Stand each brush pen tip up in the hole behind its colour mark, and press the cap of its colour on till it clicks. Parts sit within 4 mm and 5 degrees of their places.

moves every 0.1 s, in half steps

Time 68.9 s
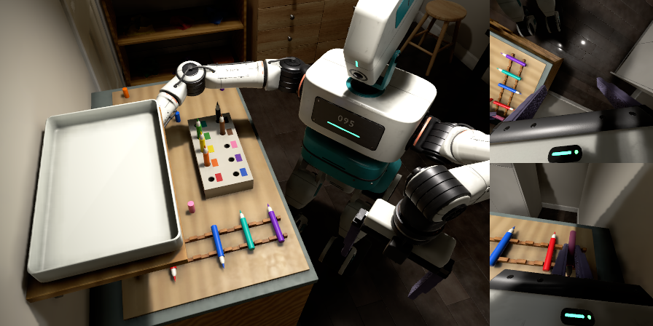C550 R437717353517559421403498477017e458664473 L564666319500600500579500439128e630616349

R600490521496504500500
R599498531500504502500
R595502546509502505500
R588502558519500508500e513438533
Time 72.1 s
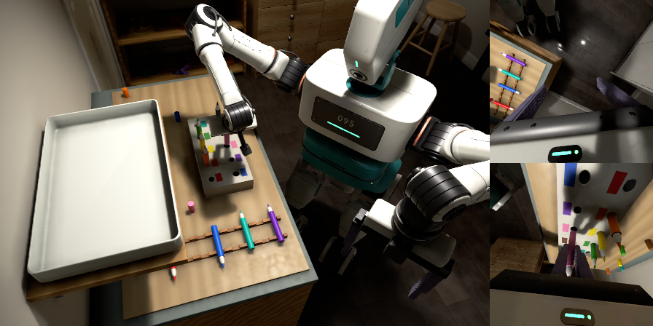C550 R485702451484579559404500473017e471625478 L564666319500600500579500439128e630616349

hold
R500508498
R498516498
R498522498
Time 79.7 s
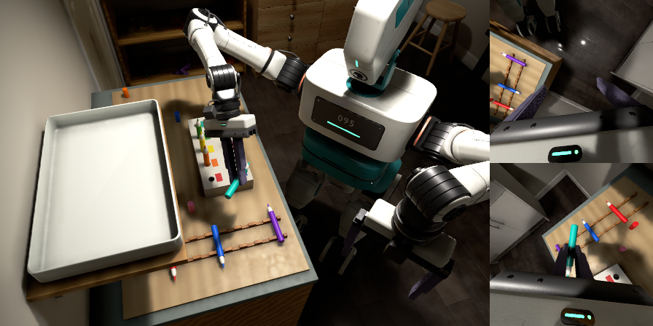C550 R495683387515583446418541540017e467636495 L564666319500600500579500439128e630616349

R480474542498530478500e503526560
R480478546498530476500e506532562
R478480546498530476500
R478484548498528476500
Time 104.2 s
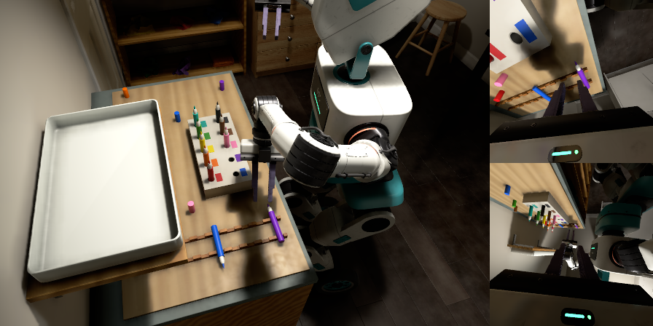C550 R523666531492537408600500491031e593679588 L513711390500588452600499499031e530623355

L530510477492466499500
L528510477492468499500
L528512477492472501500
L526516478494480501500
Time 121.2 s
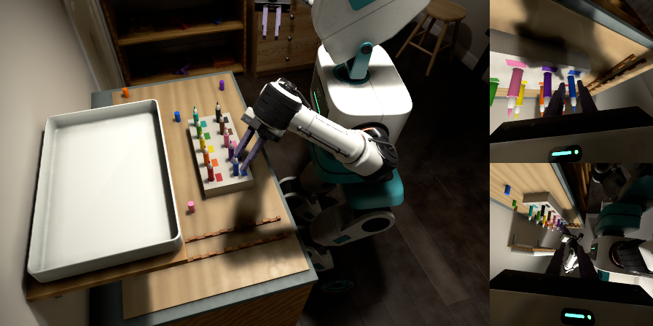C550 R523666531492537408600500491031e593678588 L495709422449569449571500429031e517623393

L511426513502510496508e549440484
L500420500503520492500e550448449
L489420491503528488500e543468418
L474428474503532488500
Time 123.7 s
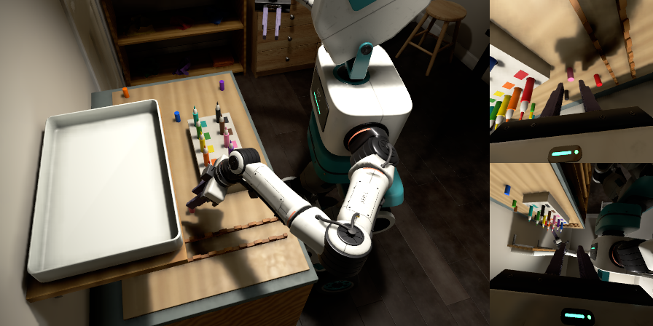C550 R523666531492537408600500491031e593679588 L461714393444582515474500403039e546653325

L488538501
L484546503
L486542503e485502507
L490532503e487502507
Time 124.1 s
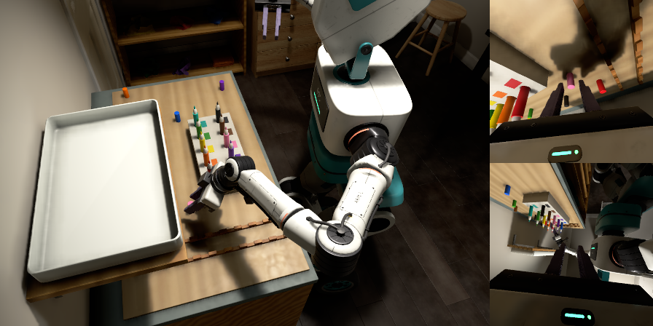C550 R523666531492537408600500491031e593679588 L458723394444582515475500403039e543655326

L494520503
L498512500
hold
L500500500
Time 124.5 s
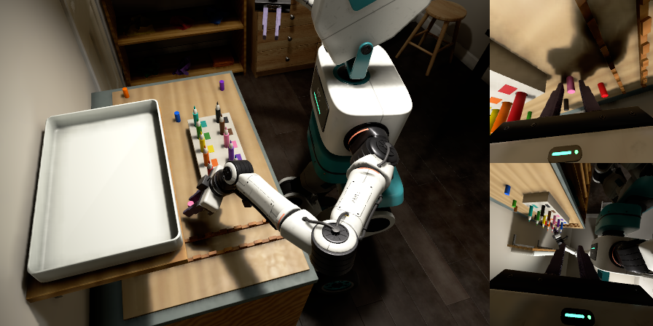C550 R523666531492537408600500491031e593679588 L458726394444582515474500403039e541656327

L500500500500500500461
hold
hold
hold
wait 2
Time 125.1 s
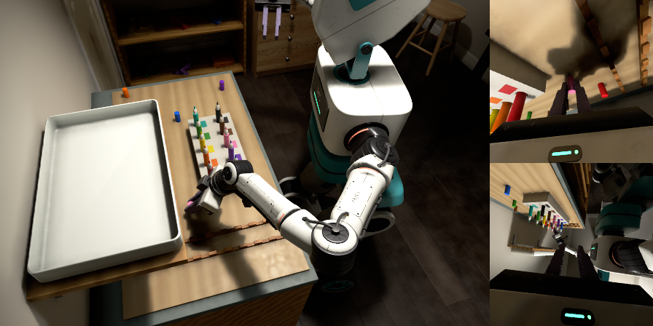C550 R523666531492537408600500491031e593679588 L458726394444582515474500403018e541656327

hold
hold
L500484502
L500466502
L505444510500504498500
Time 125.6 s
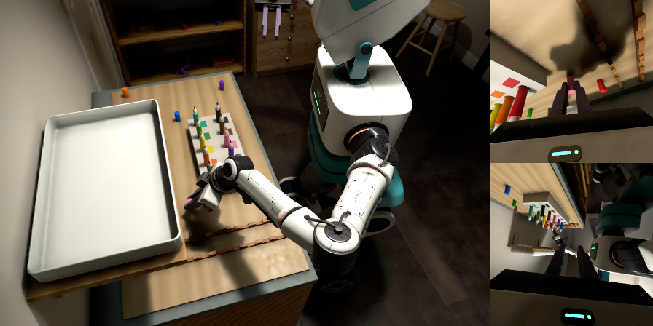C550 R523666531492537408600500491031e593679588 L458721394444582515474500403018e542654327

L510426523500508498500
L516412539500514498500
L521410550498520498500
L525410558498522498500e494454519
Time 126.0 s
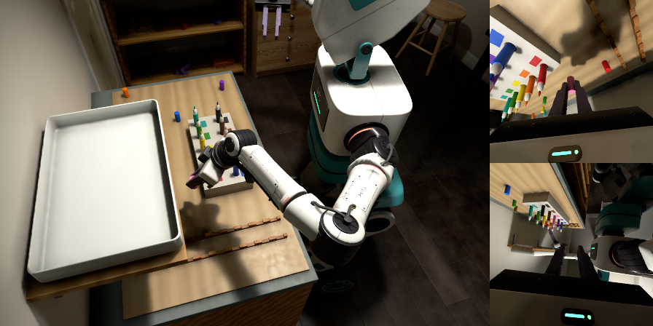C550 R523666531492537408600500491031e593679588 L462702403447583520463499407018e542648328

L528414566500522498500
L529418572500522498500
L531426575502524500500
L536438583502524500500
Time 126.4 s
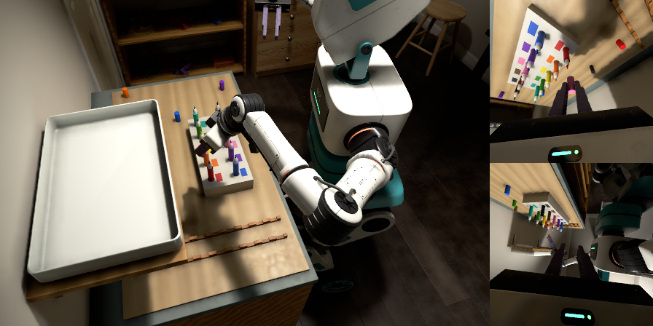C550 R523666531492537408600500491031e593679588 L469684419452583529447500415018e539639334

L538454591502522500500
L541478599500522502500e472466543
L543500600502522502500e472472543
L541520593502520502500e468484541
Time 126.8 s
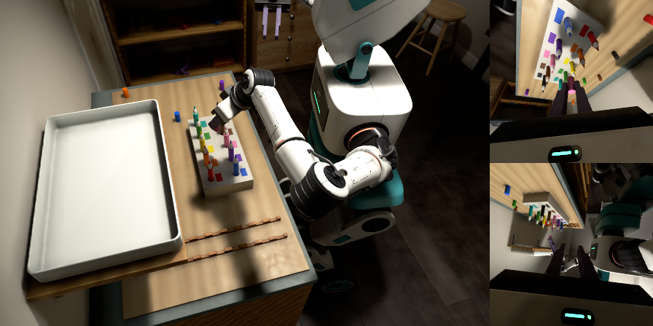C550 R523666532492537408600500491031e593678588 L477680438456583536436499423018e533632343

L534530581502516500500e467492539
L523534558502510500500
L515532533
L507520513502502500500
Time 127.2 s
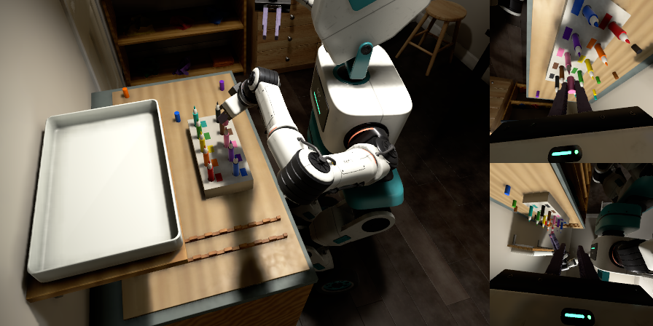C550 R523666532492537408600500491031e593679588 L483687451459582540430500429018e527631351

hold
hold
hold
L498514500
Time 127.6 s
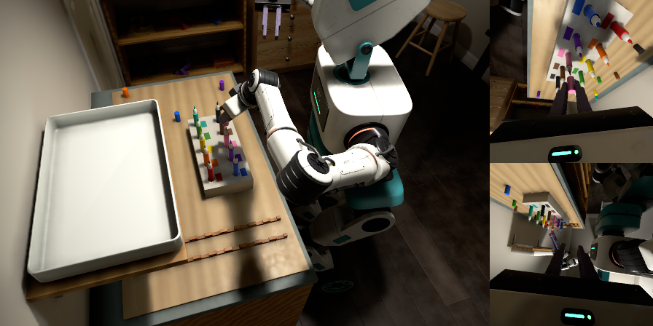C550 R523666531492537408600500491031e593679588 L483688451459582541429500429018e527631350

L498528498
L500536498
L502536500
L500532500
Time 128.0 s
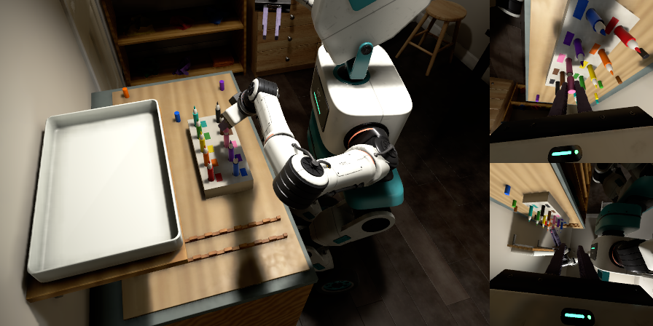C550 R523666531492537408600500491031e593679588 L483696451460582541430500429018e525634350

L500526500
L500522500
L500520500
L500524498498500500500
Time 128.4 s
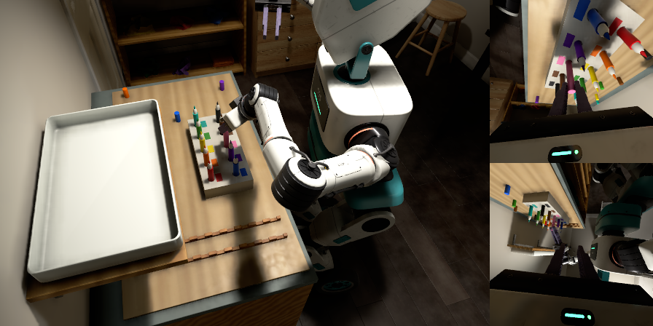C550 R523666531492537408600500491031e593678588 L483698451459581541429500429018e525636350

L502528498e497500506
L500530496
L502528496
L502518496
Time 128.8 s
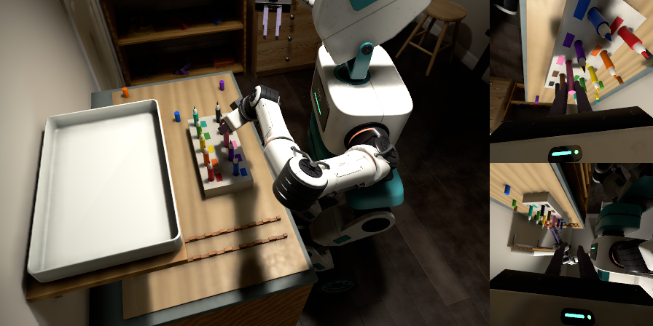C550 R523666531492537408600500491031e593679588 L483699452457580542429500429018e525635350

L502506496495500494521
L502504496
hold
hold
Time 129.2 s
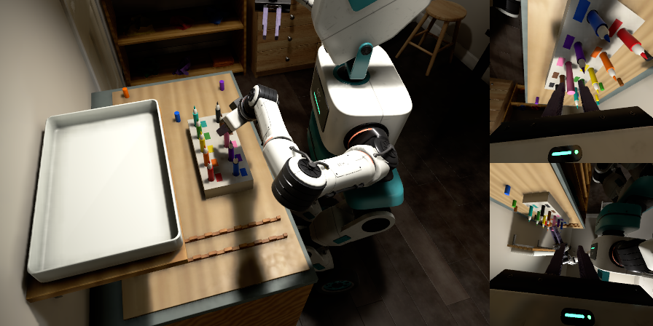C550 R523666531492537408600500491031e593679588 L483699451459581541429500429034e525635350

L500498500
hold
hold
L500500500
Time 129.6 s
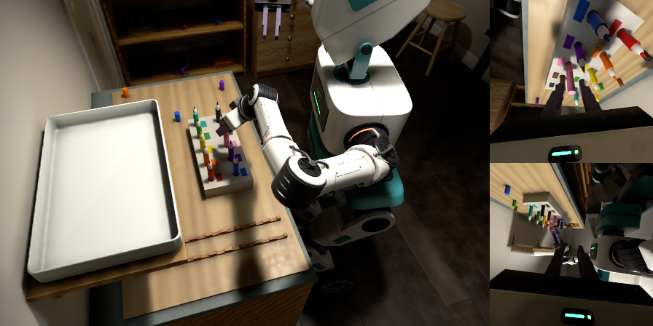C550 R523666531492537408600500491031e593679588 L483699451459582541429500429040e525635350

hold
hold
L505484493
L513466485
L516458460500496500500
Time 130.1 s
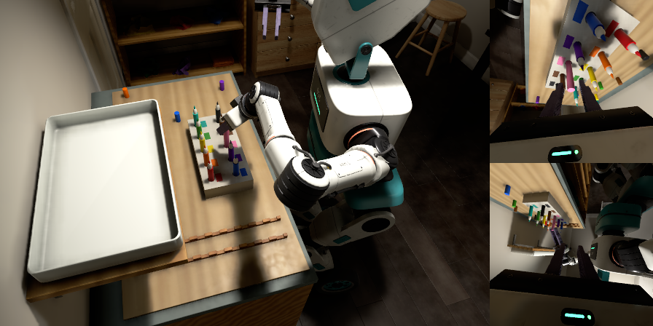C550 R522666532492537408600500491031e593679588 L484697450459582541429500429040e527634349

L516460436500492500500
L504474413500488500500e558512436
L493492398500486498500e562526434
L482508393500484498500e562538436
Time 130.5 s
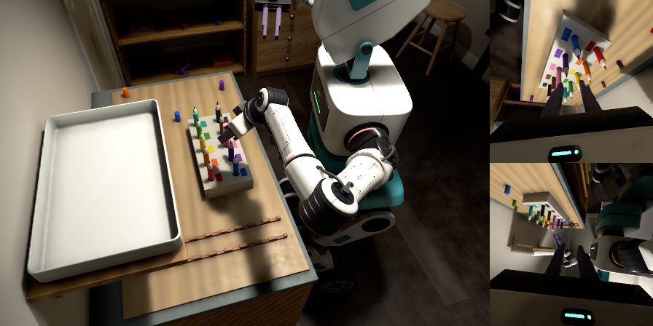C550 R523666532492537408600500491031e593678588 L486690435456582538434500425040e539637335

L474518392500484500500e559546444
L466522397498484500500e550544455
L459526399498482500500e543540466
L451532406500482500500e534536475
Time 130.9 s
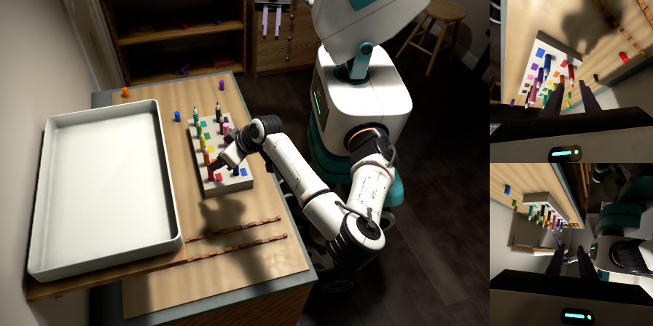C550 R523666531492537408600500491031e593679588 L479694412452582533444500417040e550647324

L444538413500482500500
L436542419498480500500
L431546426498480500500
L427548430498480500500
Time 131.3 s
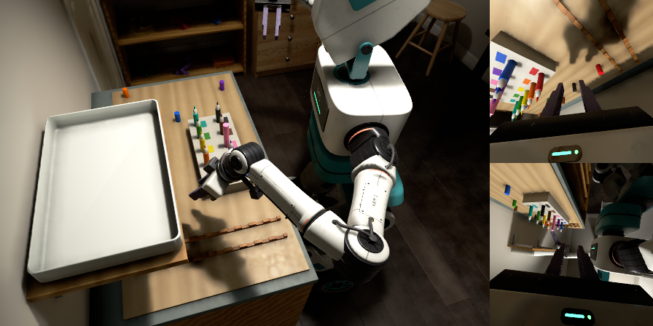C550 R523666532492537408600500491031e593678588 L464704391448582525457500410040e552653322

L426548434498480500500
L428546442500482502500
L435542448500484502500e473502513
L448534461498486502500
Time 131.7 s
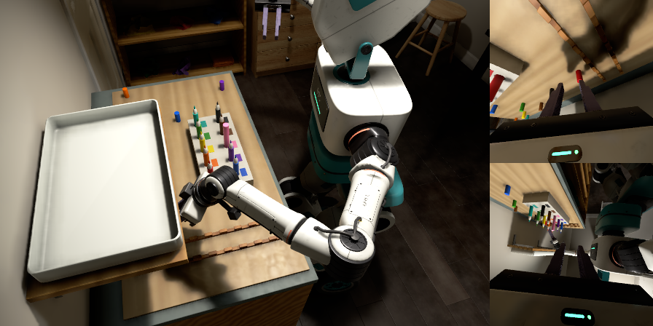C550 R523666531492537408600500491031e593679588 L448714378446582518470500405040e547655324

L463520473498490502500
L481510488
L494502497500498500500
hold
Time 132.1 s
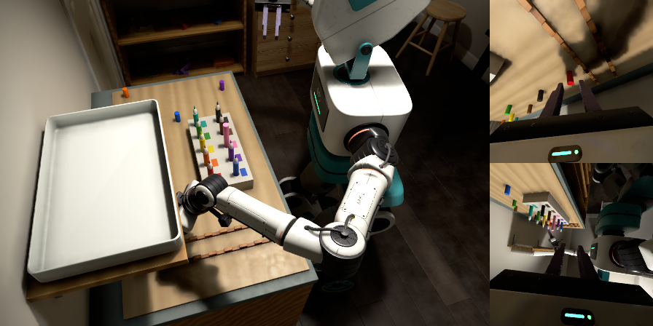C550 R523666531492537408600500491031e593679588 L443717375445582515474500403040e544655325

L500498502
hold
hold
L494514503
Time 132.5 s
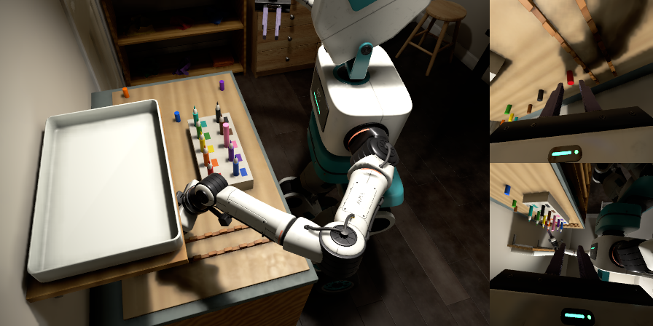C550 R523666531492537408600500491031e593679588 L443717375444582514474500403040e544655325

L490528505
L488536505
L488532505
L490524503
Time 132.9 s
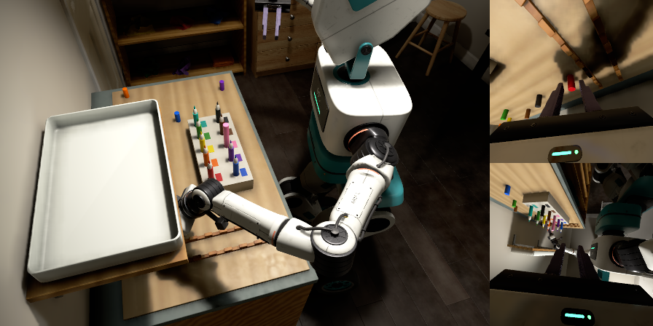C550 R523666531492537408600500491031e593679588 L441724376445582514474500403040e541657327

L492516503
L496508500
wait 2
L500500500500500500460
hold
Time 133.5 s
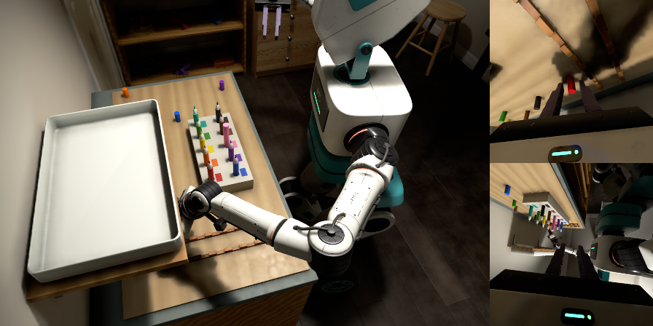C550 R523666531492537408600500491031e593679588 L440726376445582514474500403040e540657327

hold
hold
hold
hold
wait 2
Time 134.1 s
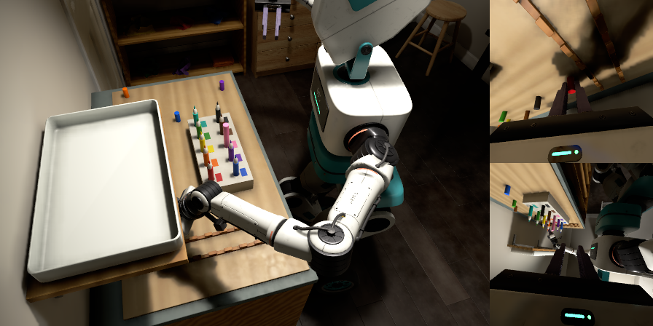C550 R523666531492537408600500491031e593679588 L440726376445582514474500403018e540657327

L500486500
L502468502
L511452515
L523444530
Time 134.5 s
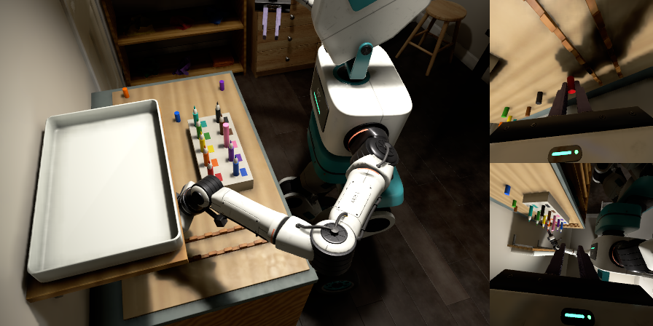C550 R523666531492537408600500491031e593679588 L440721377445582514474500403018e541656327

L536440545
L543440554e508470501
L545442558e505466506
L548448562
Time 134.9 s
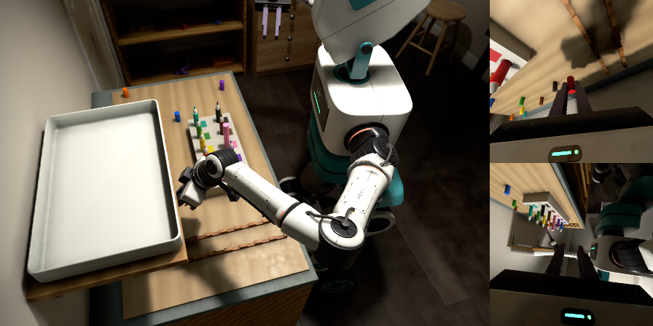C550 R523666531492537408600500491031e593678588 L450706388444582514475499403018e543650328

L548450564
L548448564
L550450564
L550452564
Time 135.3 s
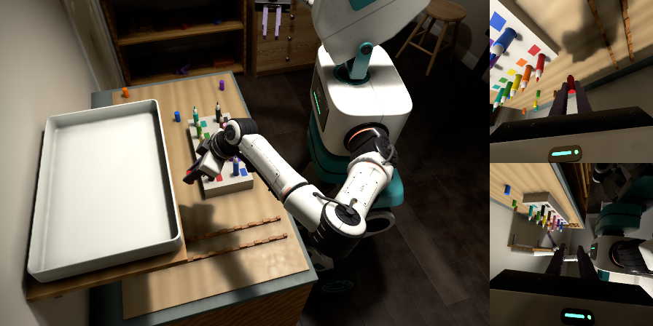C550 R523666531492537408600500491031e593679588 L461695402444582514475499403018e541643331

L548458560
L543464556e492464521
L532482543e494472519
L523496530e493484513
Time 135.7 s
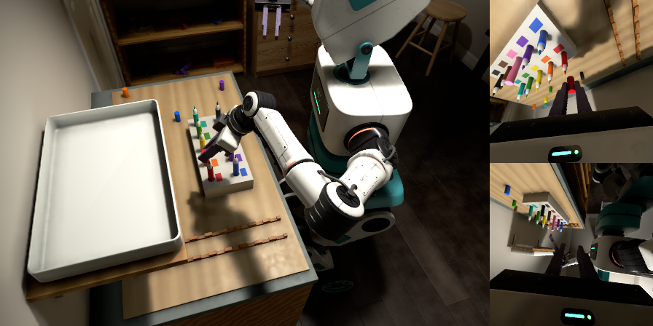C550 R523666532492537408600500491031e593679588 L471688414444582514475499403018e539636336

L511502515e496494504
hold
hold
hold
hold
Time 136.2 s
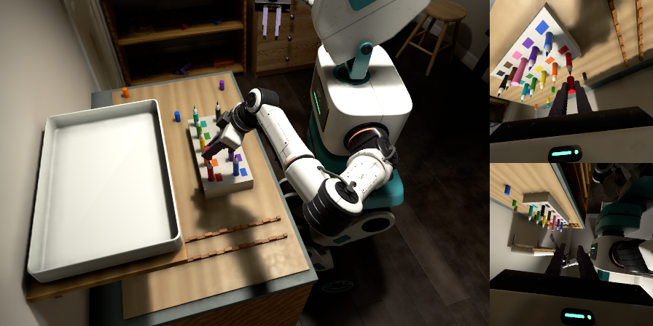C550 R523666531492537408600500491031e593679588 L472688415445582514474500403018e539635337

L498514500
L498530500
L500536500
L500536500
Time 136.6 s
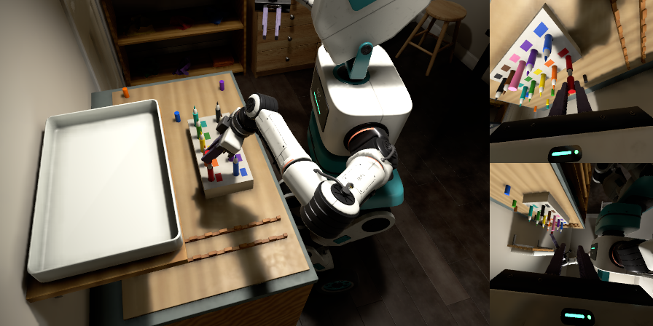C550 R522666531492537408600500491031e593679588 L472693416445582514474500403018e538637336

L500532500
L500526500502500500500
L500522500
L500520500
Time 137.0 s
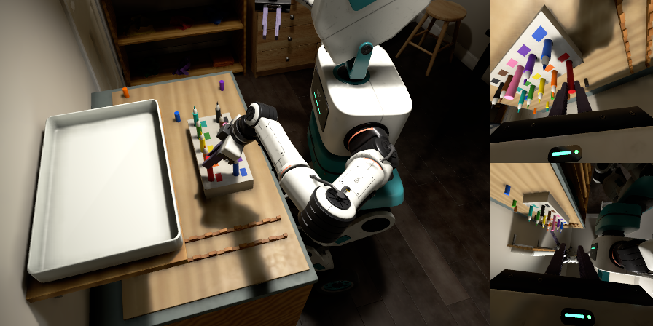C550 R523666531492537408600500491031e593679588 L472698416444581515474500403018e537639335

L502524500
L502530500
L502530500
L502528498
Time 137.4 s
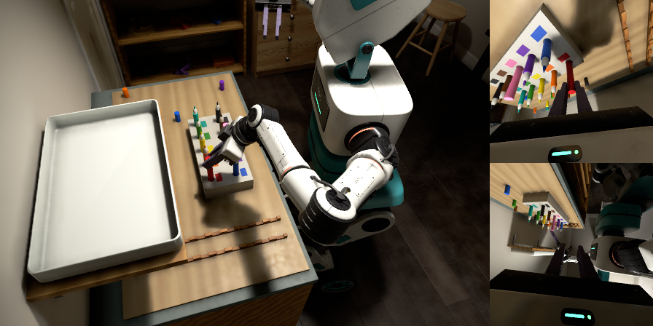C550 R523666532492537408600500491031e593678588 L471699416442580515474500403019e537640335

L502518498
L504508498499500494521
L504504500
hold
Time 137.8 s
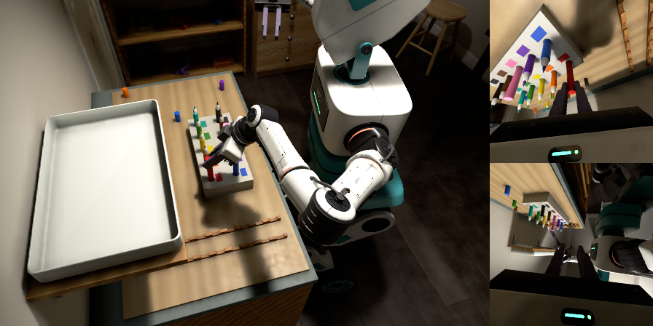C550 R523666532492537408600500491031e593679588 L472699416443581515474500403023e537640335

L500502500
hold
L500498500
hold
